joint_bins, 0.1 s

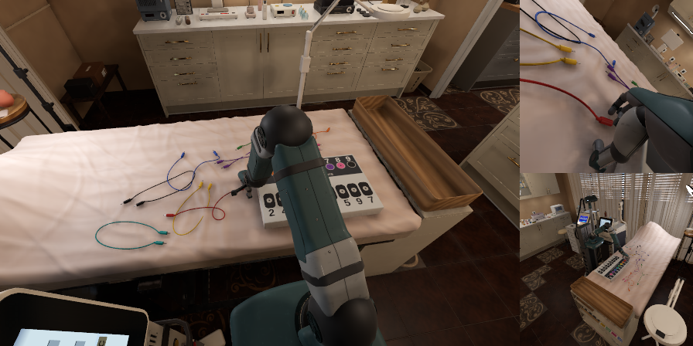R joints -8 49 109 -15 0, 613 91 3, 0 0 -100, 99 14 0, 35, tips 15 13 111, 15 81 112, 6 44 74. Torso joints 620. Base. Head -12 49. Camera 16 156 798, 64 -14 -75, -21 -98 0

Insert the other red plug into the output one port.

128 127 128 128 128 92 128 128 128 128 128 128 128 128 128 128 128 128 128 128 128
